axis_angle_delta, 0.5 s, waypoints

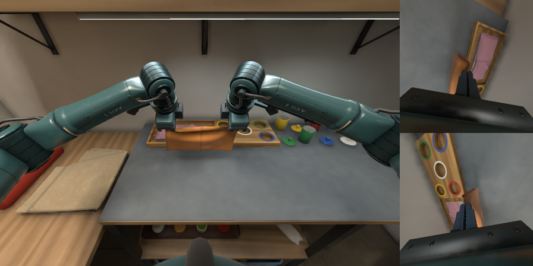R 540 -106 175, 43 -1 -90, -90 0 -43, 2. L 543 93 174, 43 1 -90, 90 0 43, 2. Base. Head 0 38. Camera 116 -1 481, 79 0 -61, 0 -100 0

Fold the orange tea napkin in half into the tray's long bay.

right position: 0.8 0.6 0.0; rotation: -0.01 -1.00 0.01 1.5; gripper: 0.0
left position: 0.8 0.6 0.0; rotation: -0.02 -1.00 0.01 1.5; gripper: 0.0
